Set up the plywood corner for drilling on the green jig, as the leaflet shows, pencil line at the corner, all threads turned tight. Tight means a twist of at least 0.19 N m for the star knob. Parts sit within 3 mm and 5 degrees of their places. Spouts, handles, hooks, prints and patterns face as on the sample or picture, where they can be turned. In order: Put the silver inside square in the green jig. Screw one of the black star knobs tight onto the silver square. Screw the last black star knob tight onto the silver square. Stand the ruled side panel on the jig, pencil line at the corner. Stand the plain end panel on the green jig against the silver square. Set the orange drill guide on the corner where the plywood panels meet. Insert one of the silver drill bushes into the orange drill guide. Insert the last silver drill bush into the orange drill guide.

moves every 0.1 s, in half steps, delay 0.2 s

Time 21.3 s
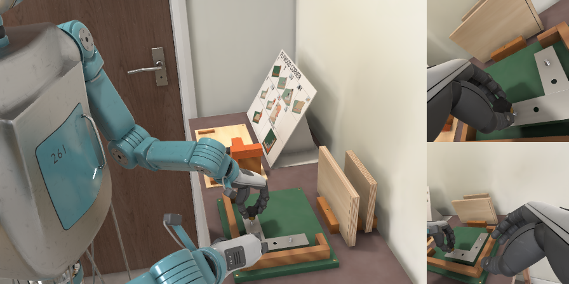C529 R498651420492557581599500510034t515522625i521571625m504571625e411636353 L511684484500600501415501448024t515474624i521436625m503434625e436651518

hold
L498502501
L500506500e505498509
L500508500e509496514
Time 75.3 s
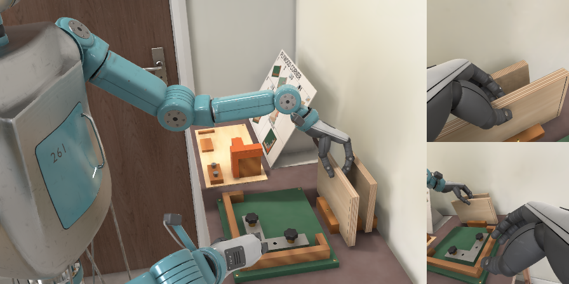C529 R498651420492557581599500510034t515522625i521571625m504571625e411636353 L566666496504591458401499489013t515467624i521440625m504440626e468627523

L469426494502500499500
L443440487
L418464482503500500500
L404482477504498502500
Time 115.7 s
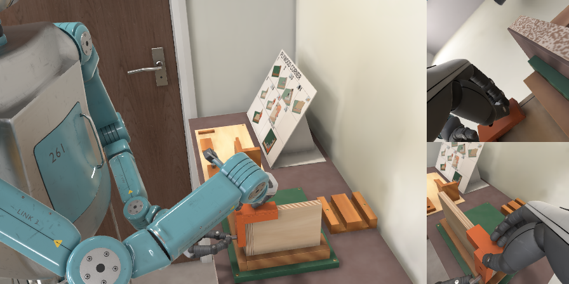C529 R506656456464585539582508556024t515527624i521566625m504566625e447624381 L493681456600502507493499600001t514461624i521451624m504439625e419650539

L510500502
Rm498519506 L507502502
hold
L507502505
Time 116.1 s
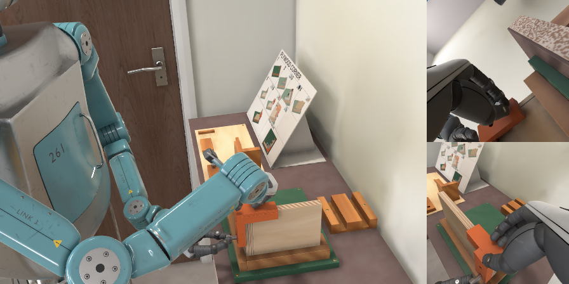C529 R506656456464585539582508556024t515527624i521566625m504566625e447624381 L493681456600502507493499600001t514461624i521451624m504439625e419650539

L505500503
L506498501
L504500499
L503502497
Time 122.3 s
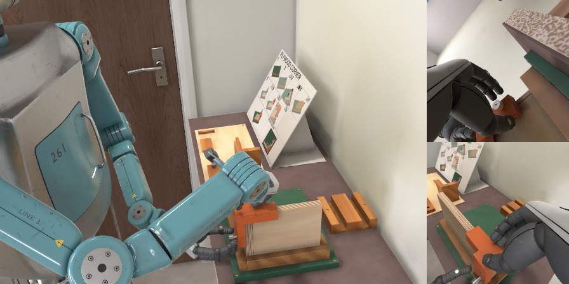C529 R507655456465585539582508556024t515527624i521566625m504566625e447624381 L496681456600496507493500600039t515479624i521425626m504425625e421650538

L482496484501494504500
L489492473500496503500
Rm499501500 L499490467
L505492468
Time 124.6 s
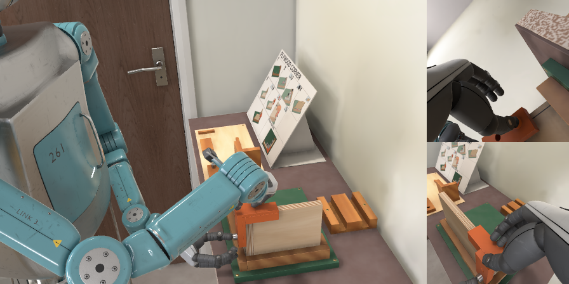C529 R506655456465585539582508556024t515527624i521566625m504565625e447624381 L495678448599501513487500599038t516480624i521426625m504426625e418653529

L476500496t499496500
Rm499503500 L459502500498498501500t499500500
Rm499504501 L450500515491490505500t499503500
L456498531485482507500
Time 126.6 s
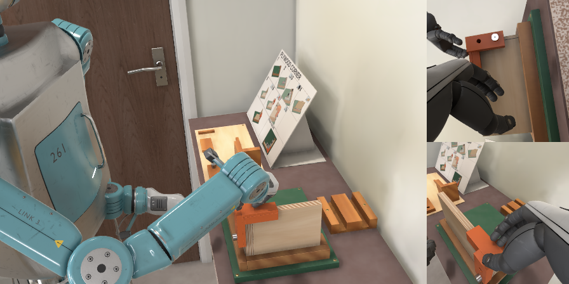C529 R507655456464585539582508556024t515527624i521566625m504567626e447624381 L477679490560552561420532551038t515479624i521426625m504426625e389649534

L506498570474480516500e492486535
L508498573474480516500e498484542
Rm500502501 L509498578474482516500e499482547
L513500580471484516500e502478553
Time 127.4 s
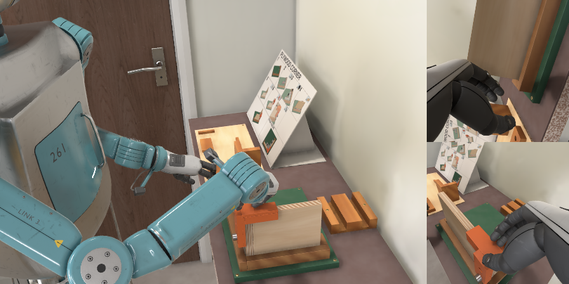C529 R507655456465585539582508556024t515527624i521566625m505567626e447624381 L480680521528584546404523516038t515479624i521426625m504426625e389640554

L522500588468494518500
L522500588468494518500
L521502589468492518500e524422574
L521506586467492516500e527420565
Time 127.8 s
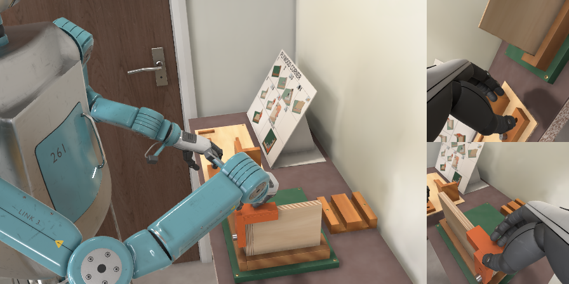C529 R507656456464585539582508556024t515527624i521566625m504567625e447624381 L483680539515595527401513506038t515479624i521426625m504426625e393627571

L520514582469492515500
Rm500502501 L518524570474494513500
L511534542485496507500
L504536517
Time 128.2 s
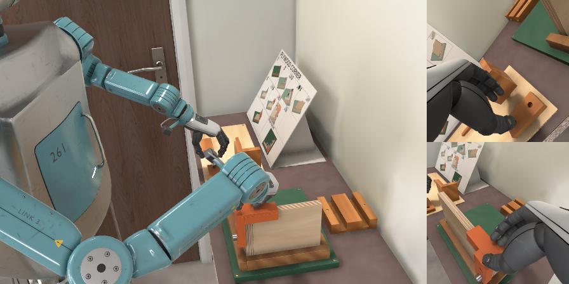C529 R507656456464585539582508556024t515527624i521566625m504567625e447624381 L487682556502600505400502499038t515479624i521426625m504426625e399612583

L500524503498500501500
L500508500
hold
hold
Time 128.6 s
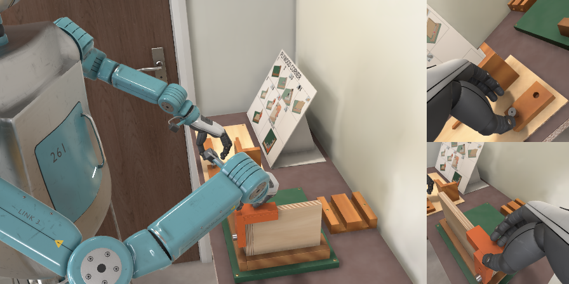C529 R507656456464585539582508556024t515527624i521566625m504567625e447624381 L488688560500600500400500498038t515479624i521426625m504426625e401613583

Rm499501502
hold
L499500498
Rm500502501
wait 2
Rm500502500 L497510500500498500500t500496500i500504500m500504500
L496522501t500495500i500505500m500505500
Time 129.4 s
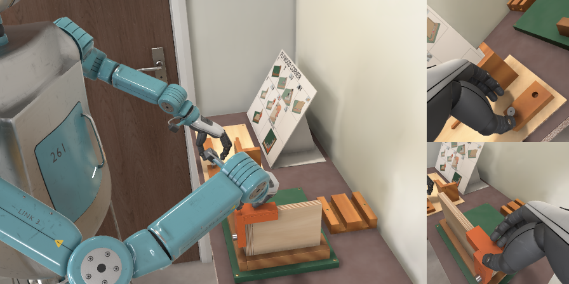C529 R507655456465585539582508556024t515527624i521566625m504566626e447624381 L488688560500600500400500498038t515479624i521426625m504426625e400613583

L497528500t500495500i500505500m500505500
L499526498t500495500i500505500m500505500
L500520500t500496500i500505500m500505500
L500514500t500496500i500505500m500505500
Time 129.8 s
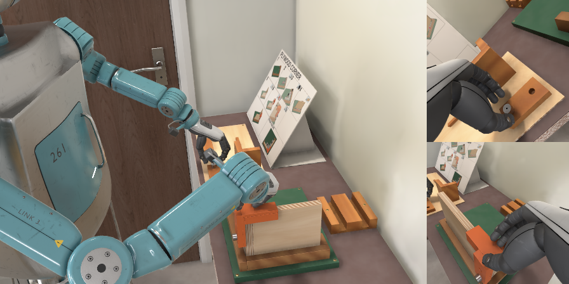C529 R507655456465585539582508556024t515527624i521566625m504566625e447624381 L487693560500600500400500497028t515474624i521432625m504431625e400616581

Lt500496500i500505500m500505500
Lt500496500i500505500m500505500
Lt500496500i500505500m500505500
Lt500495500i500505500m500505500
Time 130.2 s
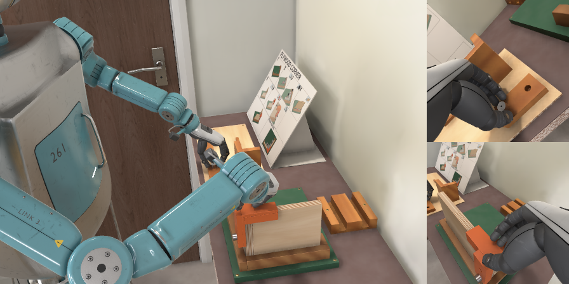C529 R507655456465585539582508556024t515527624i521566625m504566625e447624381 L487695560500600500400500498017t515470624i521438625m504438625e400617580

Lt500495500i500505500m500506500
L500498500t500499500i500501500m500501500
L500480500t501491497i500505498m500503498
Rm499502501 L499460496502500499500t502482494i499510496m501505497
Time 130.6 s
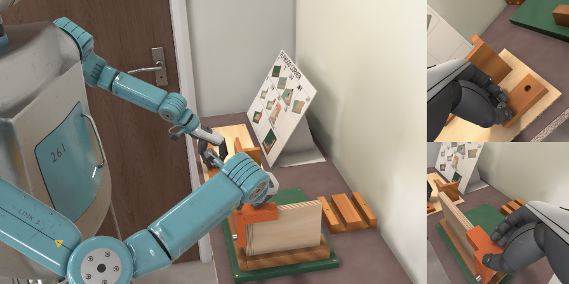C529 R507655456465585539582508556024t515527624i521566625m504567625e447624381 L487695560500600500400500498010t515467625i521442626m504443626e400617580

L499446483507500497500t502477491i499514494m501507496
L498446463515502493500m501507496
L495462440522504490500i499515494m500509496
L494480423529506484500
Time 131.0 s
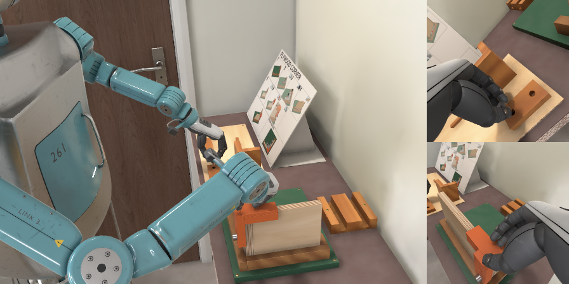C529 R507655456465585539582508556024t515527624i521566625m504566625e447624381 L487686557502600504400502498006t516464624i521443625m504442625e397616580

L496488413532506482500e490572444
L496490413532508482500
L496490413533508484500
L496490413533508484500
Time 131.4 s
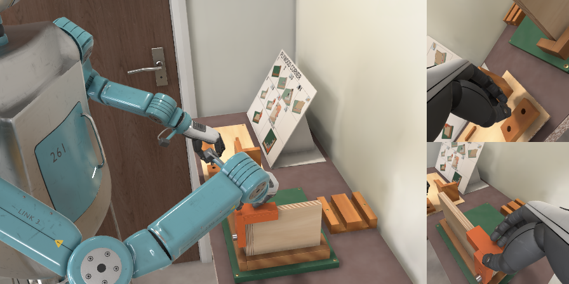C529 R507655456465585539582508556024t515527624i521566625m504567625e447624381 L486681542513596524401513503006t516464624i520443625m503443625e395630569

L496490416532508482500
Rm500501501 L496492419532510482500
L496492419532512482500
L494494420530514483500e503530443
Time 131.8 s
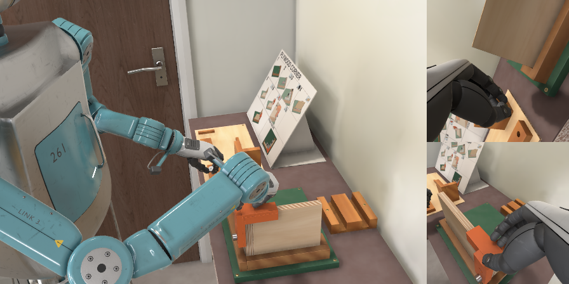C529 R507655456465585539582508556024t515527624i521566625m504566625e447624381 L486679524527586544404523513006t516464624i520443625m503443625e394642553

L495494424530516483500e507522455
Rm500502500 L496494428527518483500
L494494430526520484500
L494494433526522484500
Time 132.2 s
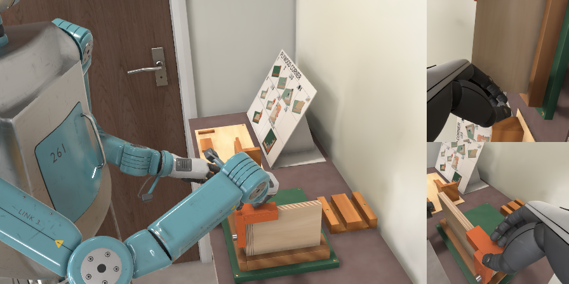C529 R507655456465585539582508556024t515527624i521566625m504566626e447624381 L485677508542569558409530529006t516464624i520443625m503443625e395648542

L494496438526524484500
L495496443526526487500
Rm500501501 L494496445522528490500
L496496447521528488500
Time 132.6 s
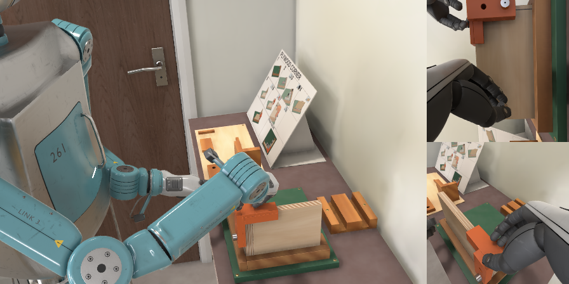C529 R507656456464585539582508556024t515527624i521566625m504567625e447624381 L484675494559552562420533549006t516464624i520443625m503443625e396649537

L495498450521528488500
L495498453522528490500t500479492
L497496451522528490500
L497496451521528488500
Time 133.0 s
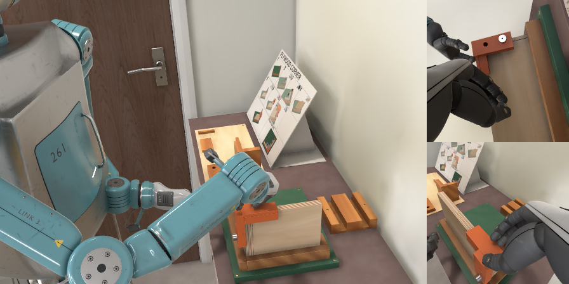C529 R507656456465585539582508556024t515527624i521566625m504567625e447624381 L484674483575536555435529570006t516464624i520443625m503443625e399650538

L497498451521528488500e528502509
Rm499501501 L497496451522530490500
L497496451521530491500
L495496453521528491500
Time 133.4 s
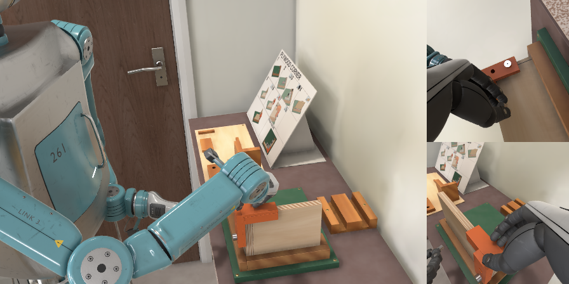C529 R507656456465585539582508556024t515527624i521566625m504566625e447624381 L483672472588521543453521586006t514464624i520444625m503443625e404650539

L498496453521528488500
L501496453521528488500
L513496456520528489500
L529496463518524490500
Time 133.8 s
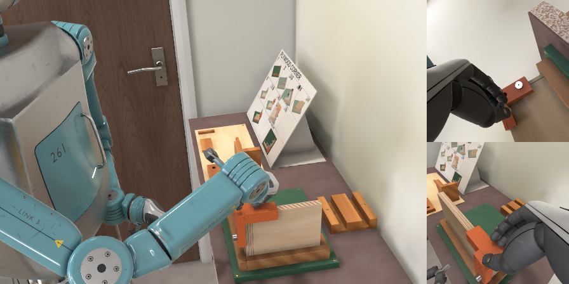C529 R507655456465585539582508556024t515527624i521566625m504566625e447624381 L483671461596508526473510596006t514464624i520444625m503443625e409651539

L540498480512516496500
L542498494
L527500501502502499500
Rm500502501
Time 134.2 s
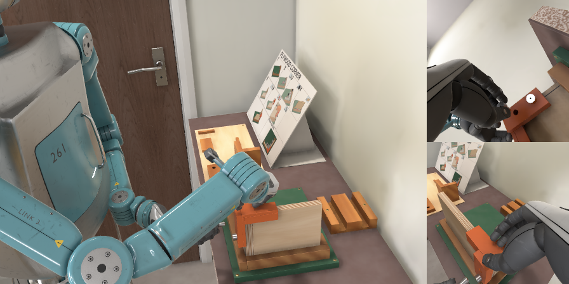C529 R507655456465585539582508556024t515527624i521566625m504566625e447624381 L489670454599501512488500599006t514464624i520444625m503443625e416651539

hold
L500500500
hold
Rm500502500 L503502500
L507504502500502503500
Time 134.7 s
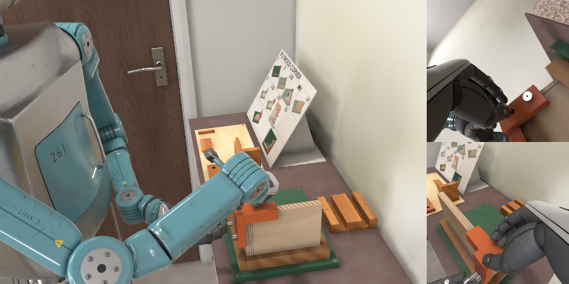C529 R507655456465585539582508556024t515527624i521566625m504566626e447624381 L491670454599500512488500599006t514464624i520444625m503443625e417650539

L510502502
L511500504t503479492m501509496
L513500503
Rm500501501 L514500501
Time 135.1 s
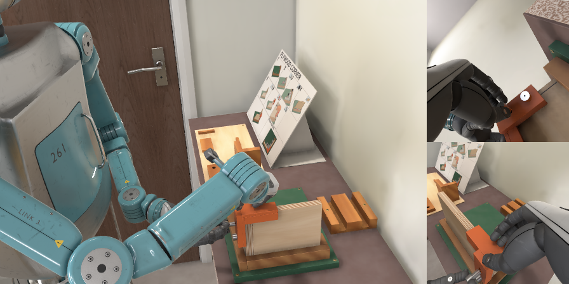C529 R507656456464585539582508556024t515527624i521566625m504567625e447624381 L493670455599501511489500599006t514464624i520444625m503443625e418650539

L515500503
L518500503
hold
L514498504
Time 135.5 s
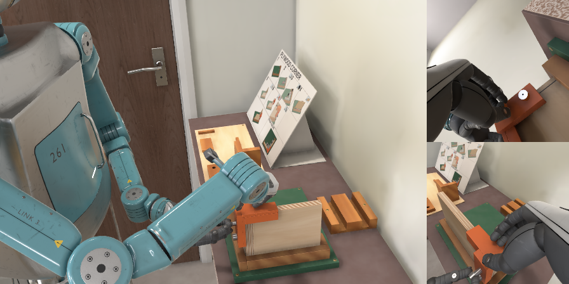C529 R507655456465585539582508556024t515527624i521566625m504567625e447624381 L495670455599501511489500599006t515464624i520444625m503443625e419650539

Rm499500501
hold
hold
R500506500 L510500502t501489496i500507497m501505498
R500508500m500499500 Lt499500500i500501500m500501500
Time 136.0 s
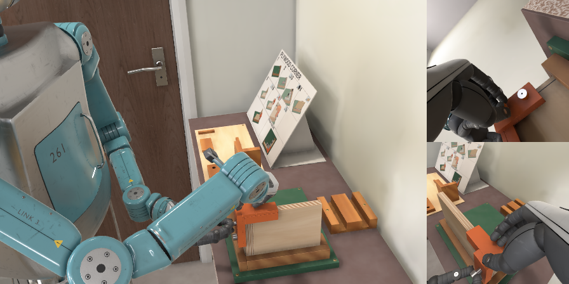C529 R507655456465585539582508556024t515527624i521566625m504567626e447624381 L495670455599501511489500599006t515465624i520444625m503443625e419650539

R500510500 L507500502t500501500i500499500m500499500
R500512500 Lt500501500i500498500m500498500
R500512500 L505500503t500501500i500498500m500497500
R499514498 L501500502t500502500i500497500m500497500
Rm499502501 L489500499t500508500i500491500m500491500
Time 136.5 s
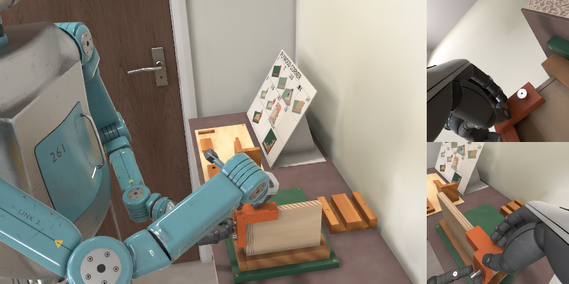C529 R507656456465585540582507556023t515527624i521566625m504565625e447625381 L495670455599501511489500599011t514467624i521441625m503440625e419650539

L477498493t501513500i500484500m501485500
Rm499504502 L478496482
L489496470i500494500m501494500
Rm499504502 L498494463t500502500
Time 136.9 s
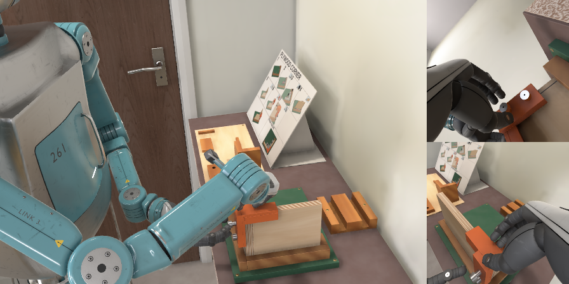C529 R507656457465585540582507557023t515527624i521566625m504564624e447625381 L492670454599501511489500599036t515478624i521427625m504427625e417651538

Rm499504502 L504492463m500501500
Rm499505503 L511496478
L518500493
Rm499505503 L518498500
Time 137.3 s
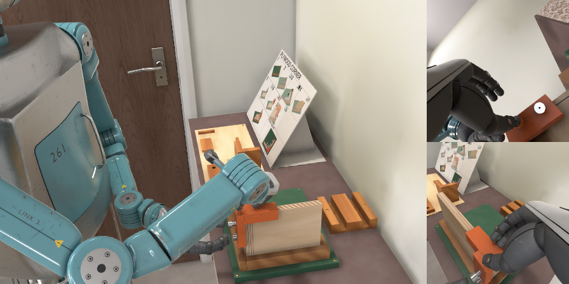C529 R507656456465585540582507557023t515527624i521566625m504565624e447625381 L492669447599501511489500599039t515480624i521426625m504426625e417652532

L521498504
Rm499505503 L525498505
L528498506
Rm499505503 L528498506
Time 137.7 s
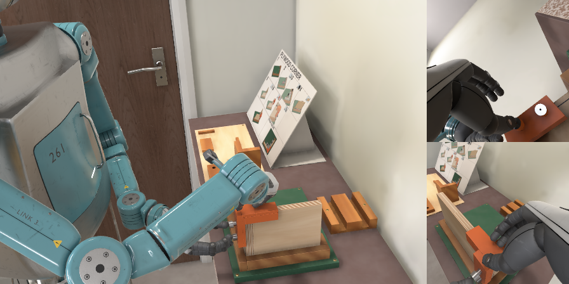C529 R507656456466585540582507556024t515527624i521566625m504566625e446625381 L494668447599501511489500599039t515480624i521426625m504426625e418652532

L526498507t500499500
Rm499506503 L522498505500500497500
L522498505t500498500
hold
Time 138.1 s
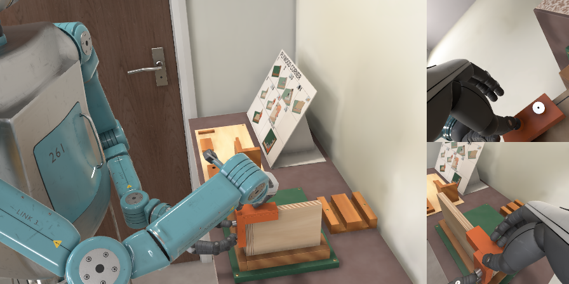C529 R507656456466585540582507556024t515527624i521566625m504566625e446625381 L495668447599501512488500599039t515480624i521426625m504426625e419652531

hold
L517500505
L511500504
L504502502t499498501
R499512498 L496502498
R499506498 L483502498t499498500
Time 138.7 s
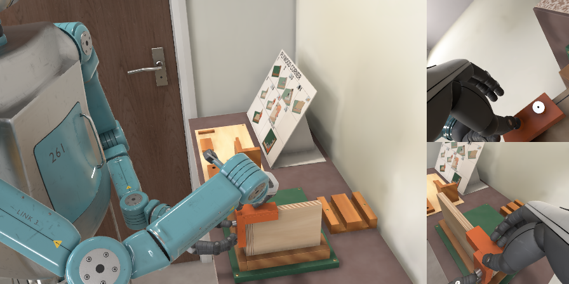C529 R507656456466585540582507556023t515527624i521566625m504565625e447625381 L495668447599501513487500599039t515480624i521426625m504426625e419652531

R499498498m500507502 L469500500t500499500
R499488498m500507502 L455500511t500501500
R500476500 L449500526e477492535
R500458500m500499499 L458500547
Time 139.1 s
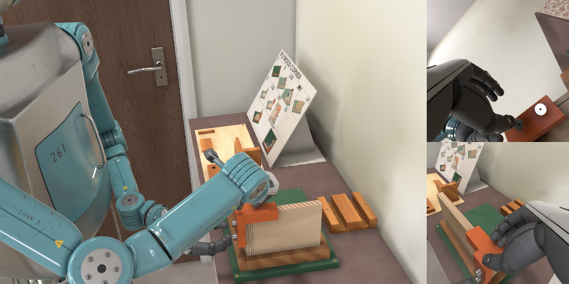C529 R507655456465585539582508556025t515527624i521566625m504568626e447624381 L491668447599500512488500599037t515478625i521426625m504426625e415652533

R498442491m500495498 L477500560
R492436468 L489500553
R486438445 L493500536
R481446433 L497500518
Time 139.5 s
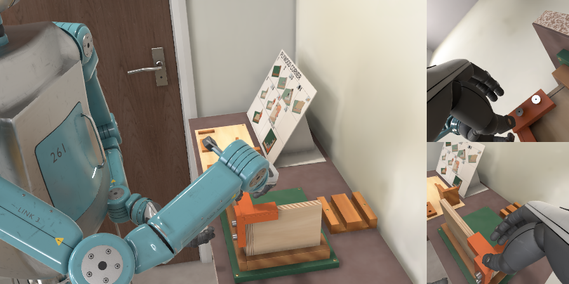C529 R506645455465585539582508556025t515527624i521566625m504568626e448621377 L483668457599501511489500599038t515479625i521426625m504426625e412649544

R480452434
R484464449
R489476465
R495488484
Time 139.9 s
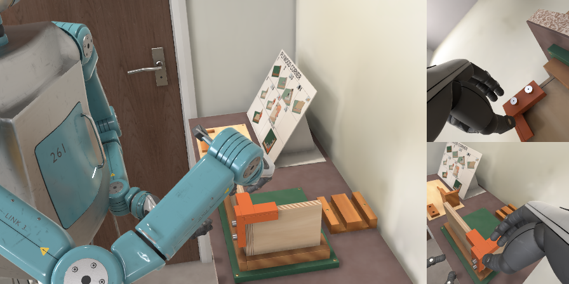C529 R502634441465585539582508556024t515527624i521566625m504567625e445618367 L483668461599500511489500599038t515479625i521426625m504426625e412648546

hold
hold
hold
hold
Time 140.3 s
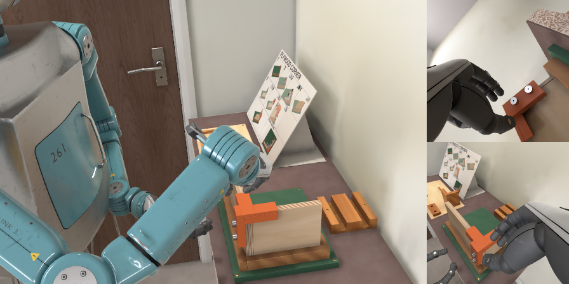C529 R501632438465585539582508556024t515527624i521566625m504567625e445618366 L483668461599500512488500599038t515479625i521426625m504426625e412648546

hold
hold
hold
hold
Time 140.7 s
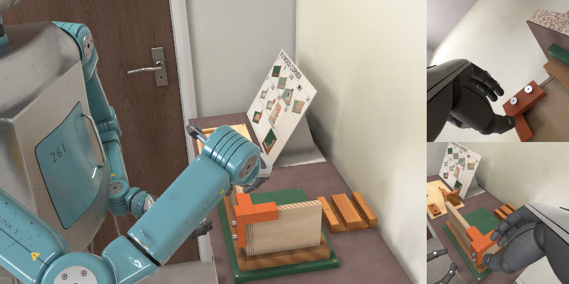C529 R501632438464585539582508556024t515527624i521566625m504567625e445618366 L483668461599500512488500599038t515479625i521426625m504426625e412648546

hold
hold
hold
hold
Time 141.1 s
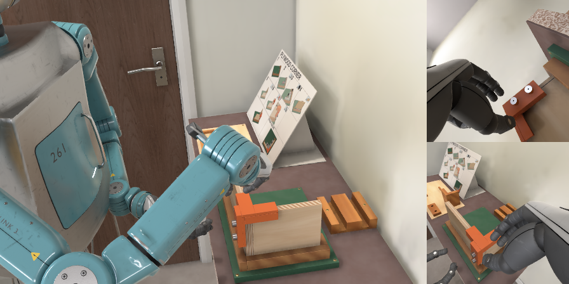C529 R501632438464585539582508556024t515527624i521566625m504567625e445618366 L483668461599500512488500599038t515479625i521426625m504426625e412648546

done
